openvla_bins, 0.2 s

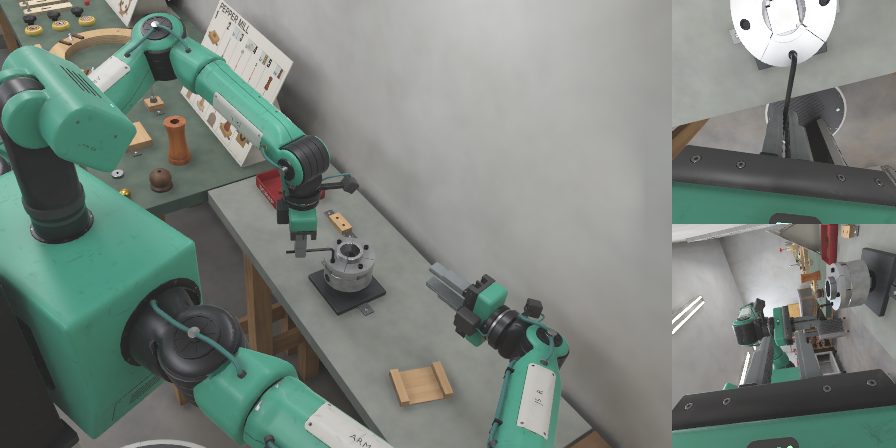R 171 91 1062, -67 -53 53, -6 74 67, 25. L -69 48 1206, -6 75 65, 12 66 -75, 4. Base. Camera 1855, 5 -75 -66

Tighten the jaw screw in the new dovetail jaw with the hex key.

128 128 128 128 128 128 59 130 118 139 123 172 167 9 128 128 128
